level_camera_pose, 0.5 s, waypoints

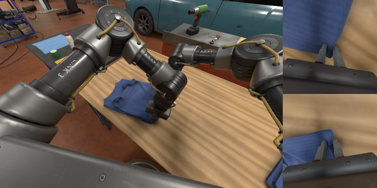R 139 541 453, -13 99 6, 92 14 -37, 20. L 67 540 263, -13 99 6, 92 14 -36, 20. Base. Head 12 52. Camera 560, 0 78 62, 100 0 0
R535635363487599506592514463020 L517635316487599506592514464020 B500500500 E500500

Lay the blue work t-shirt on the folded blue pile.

R533635364488599506592514463008 L515635317487599505592514463008 B500500499
